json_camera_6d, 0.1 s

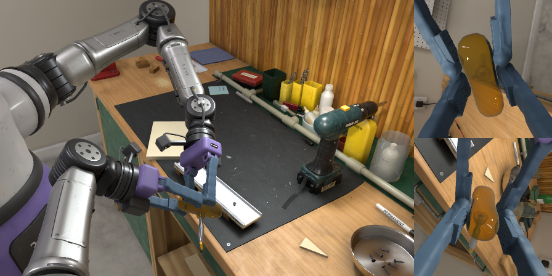R -37 119 674, 78 35 52, 63 -43 -65, 31. L -13 121 695, 1 83 -56, -63 44 64, 31. Camera 1513, 0 -83 -55
{"right": {"position": [-0.037, 0.119, 0.674], "rotation": [0.004, -0.832, 0.555, 0.628, -0.430, -0.649], "gripper": 0.031}, "left": {"position": [-0.013, 0.121, 0.695], "rotation": [-0.776, -0.343, -0.528, -0.630, 0.439, 0.640], "gripper": 0.031}}

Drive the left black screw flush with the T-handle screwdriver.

{"right": {"position": [-0.037, 0.119, 0.674], "rotation": [0.003, -0.832, 0.555, 0.628, -0.430, -0.649], "gripper": 0.000}, "left": {"position": [-0.013, 0.121, 0.695], "rotation": [-0.776, -0.343, -0.529, -0.630, 0.439, 0.640], "gripper": 0.001}}
